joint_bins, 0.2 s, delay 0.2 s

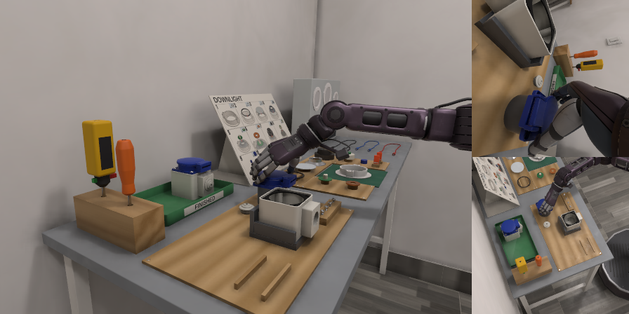R joints 80 38 -78 77 90 -46 -62, 653 -108 70, 57 -7 -82, 11 99 -1, 81, tips 12 -10 103, 18 89 104, 4 89 106, -10 90 102, -23 85 87. Torso joints 545. Base. Camera 131 372 283, 80 -56 -23, -57 -82 0

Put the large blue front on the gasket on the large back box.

128 128 128 128 128 128 128 255 128 131 129 128 124 129 128 125 128 128 124 128 129 122 131 128 128 128 128
